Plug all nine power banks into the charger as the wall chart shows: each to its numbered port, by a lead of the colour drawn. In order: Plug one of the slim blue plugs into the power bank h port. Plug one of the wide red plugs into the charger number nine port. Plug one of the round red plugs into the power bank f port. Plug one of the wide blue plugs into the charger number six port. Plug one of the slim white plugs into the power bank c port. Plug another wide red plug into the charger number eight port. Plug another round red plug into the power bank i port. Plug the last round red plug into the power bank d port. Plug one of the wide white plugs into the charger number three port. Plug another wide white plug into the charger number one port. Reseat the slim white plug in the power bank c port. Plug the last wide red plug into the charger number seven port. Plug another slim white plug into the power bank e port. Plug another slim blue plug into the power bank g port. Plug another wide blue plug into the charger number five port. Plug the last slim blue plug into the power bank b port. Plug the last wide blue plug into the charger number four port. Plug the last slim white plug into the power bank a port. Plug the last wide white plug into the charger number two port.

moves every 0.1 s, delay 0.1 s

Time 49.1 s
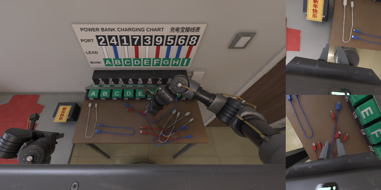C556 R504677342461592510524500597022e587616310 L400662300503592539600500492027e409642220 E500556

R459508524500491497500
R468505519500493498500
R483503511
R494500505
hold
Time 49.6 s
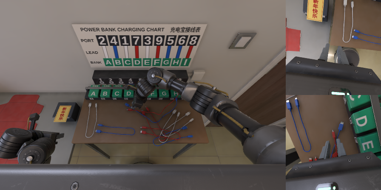C556 R486680352465593503510501599022e562609318 L400662300503592539600500492027e409642220 E500556

hold
hold
R502501499501500504500
R504502499501500508500
R507504498501501513500
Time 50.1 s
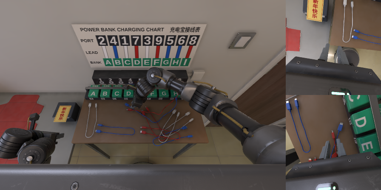C556 R486680352462592504510500599022e566611317 L400662300503592539600500492027e409642220 E500556

R508504499502501517500
R508506499502501518500
R505506500502501518500
R499509500502500514500
R494513500502500510500
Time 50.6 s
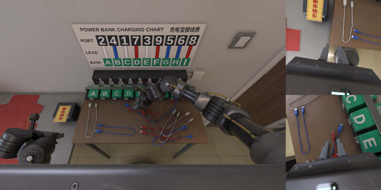C556 R488682352441580506512501599022e577618310 L399661300503592539600500492027e409642220 E500556

R488517502501500505500
R485519502
R484517502
R487513501
R493507500
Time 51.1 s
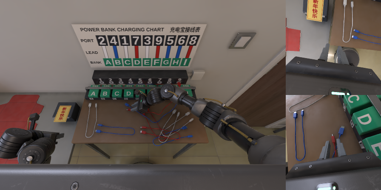C556 R483690352434574507511500599022e573622307 L400662300503592539600500492027e409642220 E500556

R498503500
hold
hold
hold
R498502500500501500497
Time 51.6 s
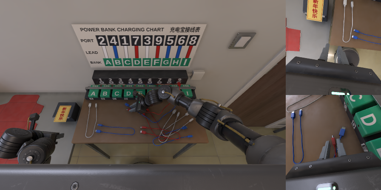C556 R481692352434574508511500599022e571622307 L400661300503592539600500492027e409642220 E500556

R495504499
R494505499
R495505500
hold
R498501500
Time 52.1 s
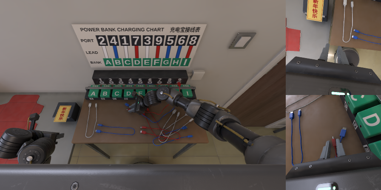C556 R479694352434575508512500599019e568622307 L400662300503592539600500492027e409642220 E500556

hold
R500500500500500500481
hold
hold
hold
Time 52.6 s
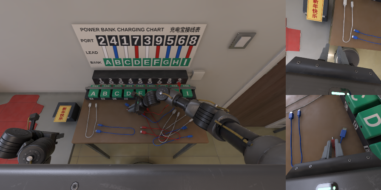C556 R479694352434574508512500599011e568622307 L400662300503592539600500492027e409642220 E500556

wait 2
R504494499
R509488498
R515481497500501500500
R518479495500502501500
R518480491500506501500
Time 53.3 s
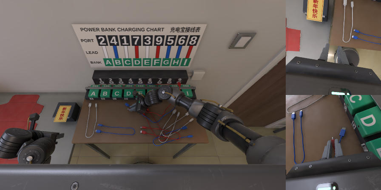C556 R482690352434575509513500599011e573623306 L400662300503592539600500492027e409642220 E500556

R517484486500510500500
R515488481500515500500
R515491479500519500500
R516493479500521501500e526517467
R518494483500521501500
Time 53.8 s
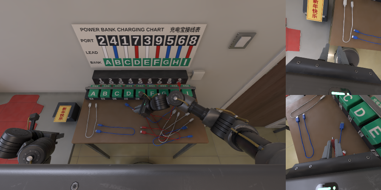C556 R491683344438575523535500594011e590630293 L400662300503592539600500492027e409642220 E500556

R522496488500520500500
R524498493500520500500
R525499497500520500500
R526500498500521500500
R526499499501521500500
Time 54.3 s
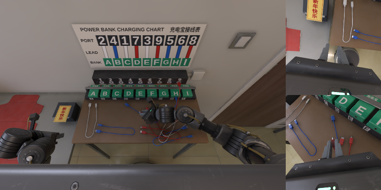C556 R502681339449574543565501576011e598635279 L400661300503592539600500492027e409642220 E500556

R526499500501521500500
R522499503501521500500
R519501508500521500500
R513502514500521500500
R510503520501520499500
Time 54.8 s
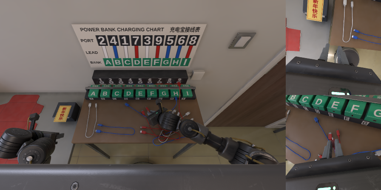C556 R512681340465574557586501552011e599638271 L400661300503592539600500492027e409642220 E500556

R506504524501521499500e480500517
R505504527501521499500e477498523
R504504528500521500500e474497525
R504504527500519500500
R503504526500516500500
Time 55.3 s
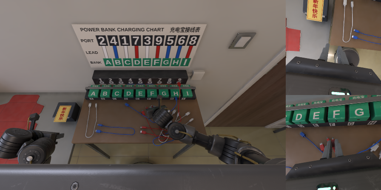C556 R516683352487574566598500519011e590638278 L400662300503592539600500492027e409642220 E500556

R502504526501512499500
R502505523500508500500
R501504518
R501503509500501500500
hold
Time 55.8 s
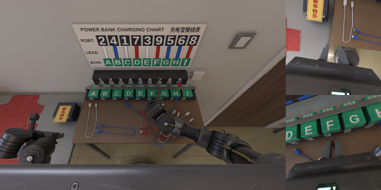C556 R518685363499574567600500501011e580638283 L400662300503592539600500492027e409642220 E500556

hold
hold
hold
hold
R500500505
R499500509499500500500
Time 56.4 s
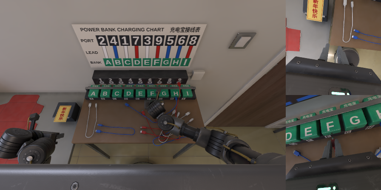C556 R517685364499574567600500501011e580638284 L400662300503592539600500492027e409642220 E500556

R499499510
R500500507
R500500506
R500500505
R500500507
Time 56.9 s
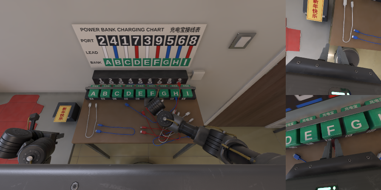C556 R517685368500575567600500501011e577638285 L400662300503592539600500492027e409642220 E500556

R500500509
R500500510
R500500510
R500500510
R500500507
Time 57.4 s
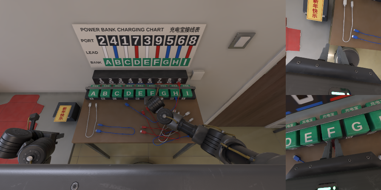C556 R517685371500575566600500501011e576638286 L400661301503592539600500492027e409642221 E500556

R500500501
R500500498
R500500497
hold
hold
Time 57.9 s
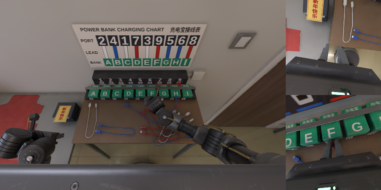C556 R517685369500574567600500501011e577637284 L400662300503592539600500492027e409642220 E500556

R500500497500500500516
hold
hold
hold
R500499499
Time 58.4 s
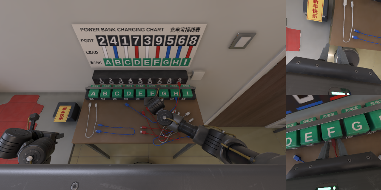C556 R517685369500574567600500501027e577638285 L400662300503592539600500492027e409642220 E500556

R500495495
R499490488500499500500
R497487478500496500500
R495486469500492500500
R493489461500487500500
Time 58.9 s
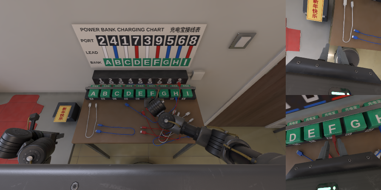C556 R516681361496574567600500506027e582637283 L400662300503592539600500492027e409642220 E500556

R489492457500483500500e528502485
R486494456500480500500e525503482
R483495459500479500500e519504480
R476497468500479500500e508506480
R468499478500479500500e496507484
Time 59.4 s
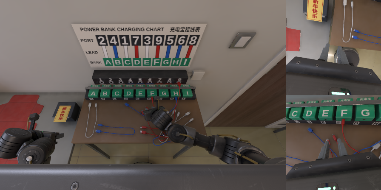C556 R509677342475574562593500537027e592639275 L400661300503592539600500492027e409642220 E500556

R460501490500479500500e483507492
R456503498500479500500e475506499
R458504508499479500500e471503508
R464506517499480500500e472499517
R473507529499480501500e476492528
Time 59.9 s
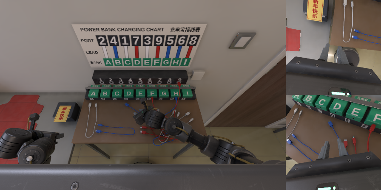C556 R490679342456574550575499566027e581641276 L400662300503592539600500492027e409642220 E500556

R480509536500480501500
R487508536499483500500
R491507530499487500500
R496503517499493500500
R499501507500497500500
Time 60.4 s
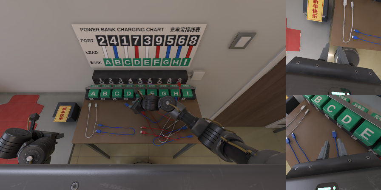C556 R483683355445575537556500583027e574635289 L400662300503592539600500492027e409642220 E500556

hold
hold
hold
R496505503
R491511506500501500500
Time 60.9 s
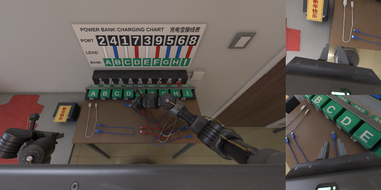C556 R483683357444575537555500583027e573634291 L400661300503592539600500492027e409642220 E500556

R486517508500502500500
R485519510
R486518509
R490514508
R494508504
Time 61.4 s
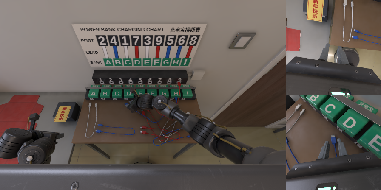C556 R476691361445575538557500582027e565633293 L400662300503592539600500492027e409642220 E500556

hold
hold
hold
hold
R499503501
R497505503
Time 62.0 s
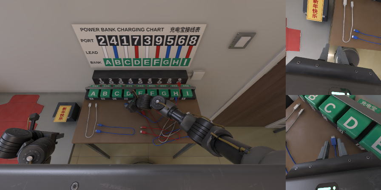C556 R475692361445575538557500582027e563633294 L400662300503592539600500492027e409642220 E500556

R495506503
R496506503
R497504502
hold
hold
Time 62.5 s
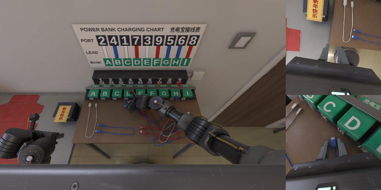C556 R474695363445575538557500582027e560632295 L400662300503592539600500492027e409642220 E500556

R501500500500501500473
hold
hold
hold
hold
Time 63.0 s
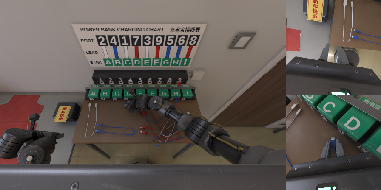C556 R474695363445575538557500582016e560632295 L400662300503592539600500492027e409642220 E500556

hold
R504493497
R508486494
R513479492500501500500
R517476492500503500500
R521474495500507501500
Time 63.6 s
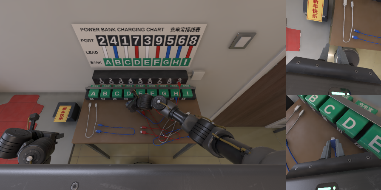C556 R477689360446575539558500581016e564633293 L400662300503592539600500492027e409642220 E500556

R524473500500512501500
R525474503500517500500
R525473506500520500500
R525472506500521500500e510504493
R525471507500522500500
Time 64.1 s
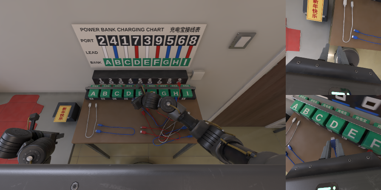C556 R490674362458574552579501562016e574637286 L400661300503592539600500492027e409642220 E500556

R524471507500522499500
R524471507500522499500
R523470507500522500500
R524471508500522500500
R525476509500522500500
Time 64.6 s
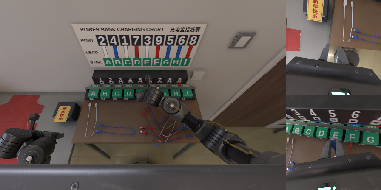C556 R502660365480574564596501529016e577635289 L400661300503592539600500492027e409642220 E500556

R525484510500521499500
R522495513500518499500
R518504515500514500500
R512507516500509500500
R506506515
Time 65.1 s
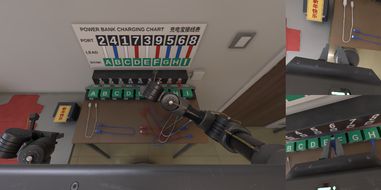C556 R512657371499574567600500502016e580629297 L400661300503592539600500492027e409642220 E500556

R501503509
R500501504500500500500
hold
hold
hold
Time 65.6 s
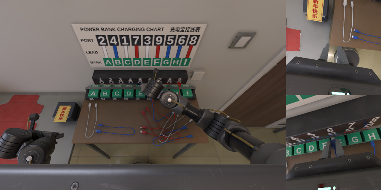C556 R512658374499575567600500501016e579629298 L400661300503592539600500492027e409642220 E500556

hold
R499500505
R499500509
R500500509
R500500507
R500500505
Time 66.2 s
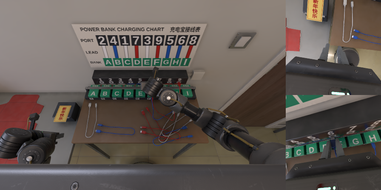C556 R512658377499575567600500501016e577629298 L400661300503592539600500492027e409642220 E500556

R500499506
R500500507
R500500510
R500500510
R500500511
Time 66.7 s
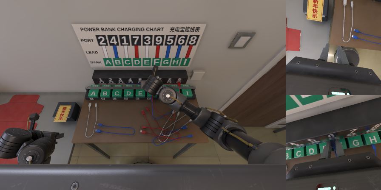C556 R512658379499575566600500501016e576629300 L400661301503592539600500492027e409642221 E500556

hold
R500500506
R500500502
R500500498
R500500497
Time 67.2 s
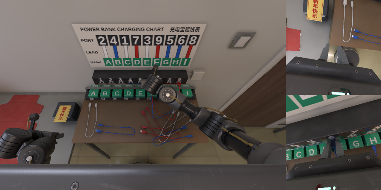C556 R512658380500575566600500501016e575629299 L400661300503592539600500492027e409642220 E500556

hold
hold
R499500497500500500514
R499500497499500500511
hold
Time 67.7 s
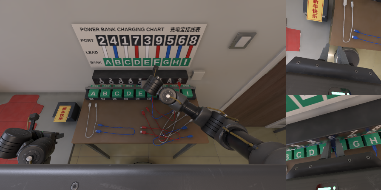C556 R512658379500574567600500501016e577628299 L400661300503592539600500492027e409642220 E500556

hold
R500498499
R501495495
R504491488
R511489478499500500500
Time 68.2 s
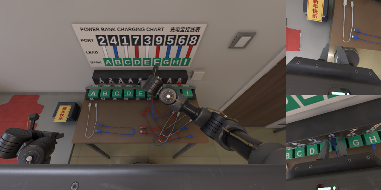C556 R512657377499575566600500501027e576629299 L400661300503592539600500492027e409642220 E500556

R520489471498500500500
R531493465497499500500
R540498462496499500500
R547502463495499499500
R549502467494499499500
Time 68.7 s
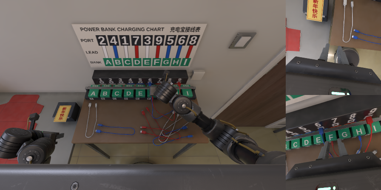C556 R527653360498578562600501502027e587637283 L400661300503592539600500492027e409642220 E500556

R553502472494499499500
R554502476495499500500
R557502481495499500500
R560502482495499499500
R560502483495499499500
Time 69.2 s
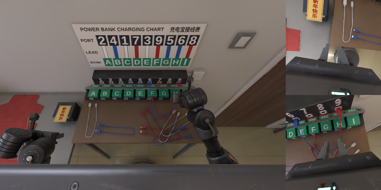C556 R551654350496583555600501505027e580646259 L400661300503592539600500492027e409642220 E500556

R561503483495500498500
R560503484494500499500e469499500
R561503484494500499500
R561503483494499499500
R560503482494499498500
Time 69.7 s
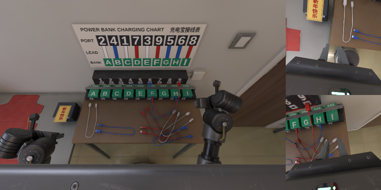C556 R580655341496588548600501507027e560648253 L400662300503592539600500492027e409642220 E500556

R558502481494499499500
R556502480495499499500
R548502481495499499500
R537502485496500499500
R521501491
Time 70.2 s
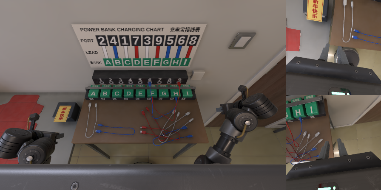C556 R606656332496591540600500509027e565647260 L400662300503592539600500492027e409642220 E500556

hold
hold
hold
hold
B500500496
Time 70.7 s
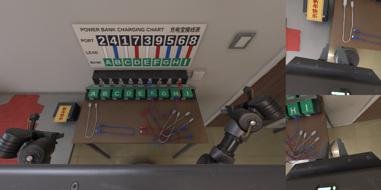C556 R610656331496592539600500509027e568647261 L400662300503592539600500492027e409642220 E500556

B500500483
B500500464
R502500499 L501500501 B500500447
B500500437
L502499501 B500500432
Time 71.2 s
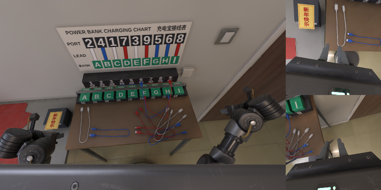C556 R610656331497592539600500509027e567647263 L400662301503592539600500492027e409642218 E500556

B500500434
L500500500 B500500443
B500500457
R499500500 B500500475
L499500499
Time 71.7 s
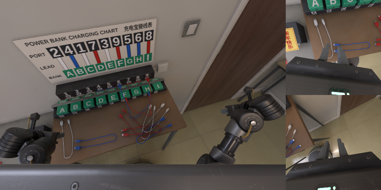C556 R610656331496592539600500509027e567647262 L400662301503592539600500492027e409642220 E500556

R498500501 L498500499
hold
hold
hold
R501500500
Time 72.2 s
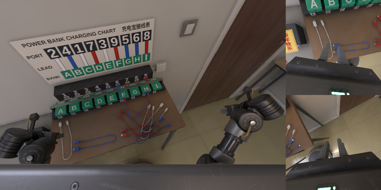C556 R610657331496592539600500509027e568647261 L400662300503592539600500492027e409642220 E500556

hold
hold
hold
L513502505501500500495
L527504510
L542507516502500500500
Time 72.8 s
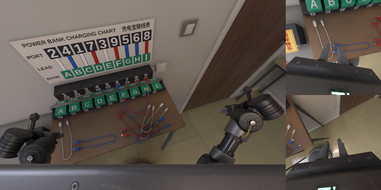C556 R610656331497592539600500509027e568647261 L401662301503592539600500492027e410642220 E500556

L551508519503501500500
L557509522503501499500
L558509522503501499500
L558509523503501499500
L559508523504501499500
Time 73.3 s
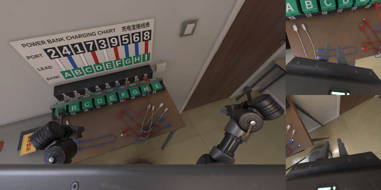C556 R610657331496592539600500509027e567647261 L424666310503591542600500491022e417645221 E500556

L559507524504501499500
L561507523504501499500
L561508522503501499500
L561508522503502498500
L561509522503502498500
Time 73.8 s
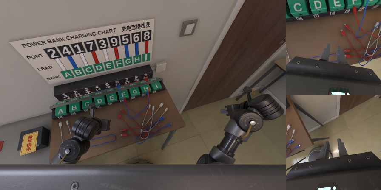C556 R610656331497592539600500509027e568647261 L456671323503588547600501490022e400641247 E500556

L562508521
L560508521502501499500
L561509521502501499500
L558509522503501499500
L558509522503501499500
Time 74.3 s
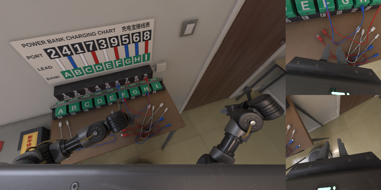C556 R610657331497592539600500509027e567647261 L481675333505586551599501489022e408639273 E500556

L559509523503501499500
L558509522502501499500
L558509522502501499500
L555510521502501499500
L547509518503501499500
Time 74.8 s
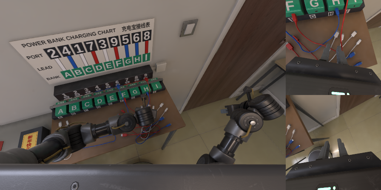C556 R610657331497592539600500509027e568647261 L510680344507584554599500488022e432635290 E500556

L536507514
L520504509
L508501503
hold
hold
